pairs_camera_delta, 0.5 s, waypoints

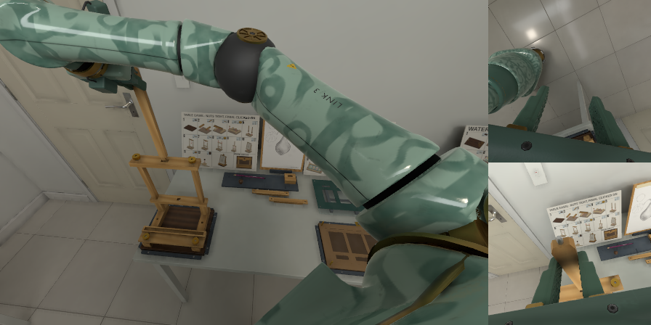R -264 -189 475, 8 -4 100, 99 6 -8, 23. L -515 327 232, 1 75 66, -71 -46 53, 54. Base. Head -35 42. Camera 767, 0 -74 -67

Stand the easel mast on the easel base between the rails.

R: position x=+0 y=+8 z=+6 grip=-23 | L: position x=+0 y=+0 z=+0 | base forward=+0 left=+0 turn_left=+0.0 | head pan=+0.1 tilt=+0.0
